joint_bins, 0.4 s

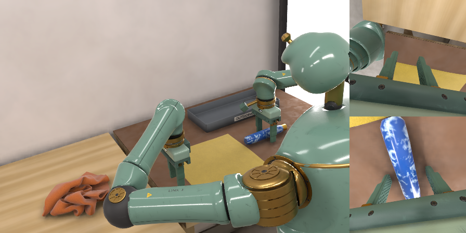R joints 100 53 -95 102 -124 102 -58, 515 -275 865, -1 -1 -100, 97 -24 -1, 70. L joints 90 45 -65 117 140 -137 16, 459 198 954, 1 -1 -100, 97 -25 1, 40. Torso joints 238. Base. Camera -314 771 1653, 71 -54 -46, -64 -76 -10

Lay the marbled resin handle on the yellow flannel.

128 128 128 128 128 128 128 70 128 128 128 128 128 128 128 92 128 128 128 128
